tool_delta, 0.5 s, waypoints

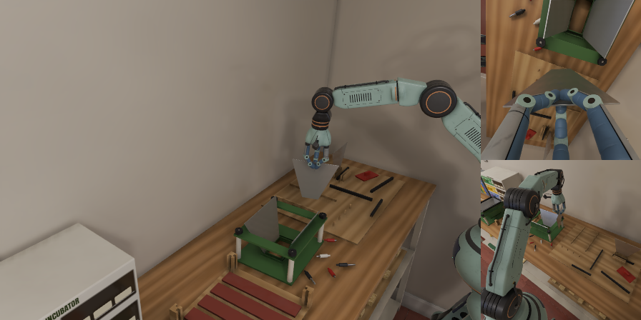R 288 633 1278, -2 100 1, -69 -2 73, 0, tips 0 -8 146, 6 2 145, -8 5 147. Base. Camera 1739, 1 44 90, 100 -2 0

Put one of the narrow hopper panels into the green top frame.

R609478502502499531501t500509495i487496493m515491491 B500500500
